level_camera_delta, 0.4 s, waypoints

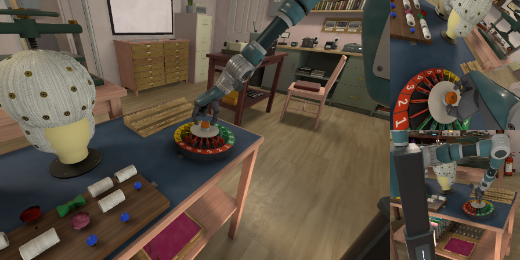R 47 319 614, 0 100 1, -100 0 3, 26, tips 15 19 124, 15 75 125, 6 44 74, -10 40 66, -22 40 59. Base. Camera 414, 2 50 87, 100 -4 0

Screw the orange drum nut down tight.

R499501497499447500493t500505500i500496500m500500500r500500499l500500500 B500500500
